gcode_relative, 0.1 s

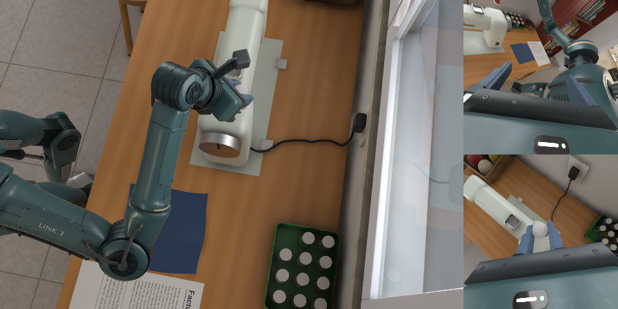R 536 -339 325, 58 3 -82, 7 -100 2, 27. L 304 72 498, -14 -86 -48, -90 -8 42, 110. Camera 313 -670 1122, 17 28 -94, 83 -56 -2

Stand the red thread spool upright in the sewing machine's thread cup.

T1 G91 G1 X0.1 Y2.7 Z-0.8 A0.0 B0.0 C0.0 S20.8
